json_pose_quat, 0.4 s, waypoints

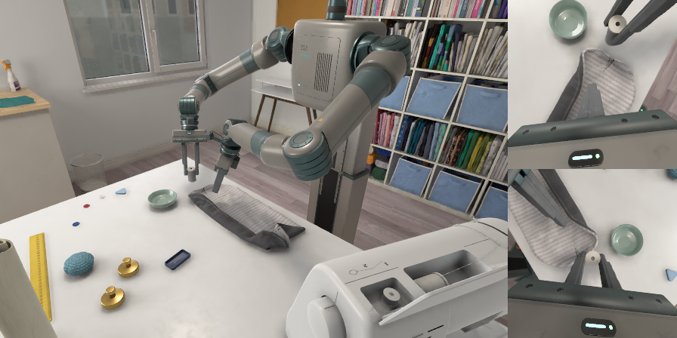R 529 -225 90, 21 36 -91, 86 -51 0, 32. L 492 -99 64, 20 -26 -95, -71 -70 5, 0. Camera 947 741 654, -53 -71 -47, -81 59 2
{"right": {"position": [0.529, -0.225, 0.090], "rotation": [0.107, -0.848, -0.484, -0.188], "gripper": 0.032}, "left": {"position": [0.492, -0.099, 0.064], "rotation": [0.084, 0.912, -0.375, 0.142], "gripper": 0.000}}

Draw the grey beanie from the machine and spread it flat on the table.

{"right": {"position": [0.503, -0.175, 0.060], "rotation": [0.131, -0.777, -0.591, -0.172], "gripper": 0.026}, "left": {"position": [0.492, -0.089, 0.066], "rotation": [0.079, 0.896, -0.417, 0.134]}}
